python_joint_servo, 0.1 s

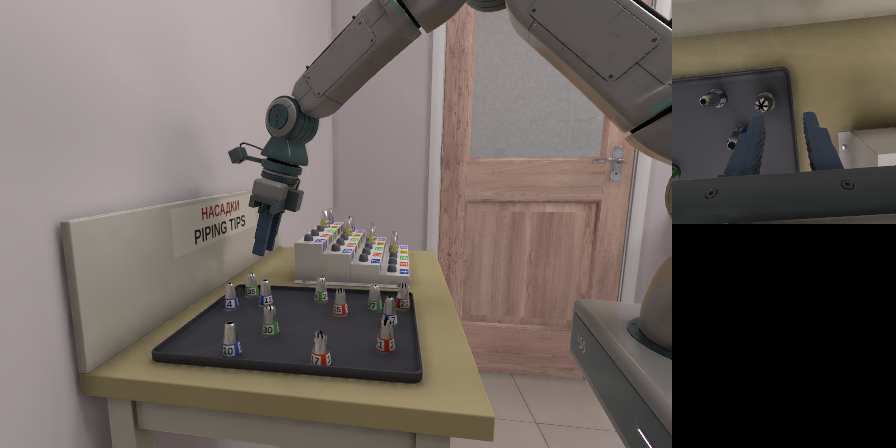R joints 13 36 4 91 4 39 -22, 665 -94 90, 26 4 -97, 14 -99 -1, 33. Torso joints 527. Camera 336 484 233, 31 -94 -16, -95 -32 -1
arm.servo_j([0.234, 0.626, 0.067, 1.581, 0.078, 0.689, -0.376])
arm.gripper.move(0.033)
torso.move(0.527)

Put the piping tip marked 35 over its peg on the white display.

arm.servo_j([0.186, 0.671, 0.060, 1.558, 0.070, 0.660, -0.332])
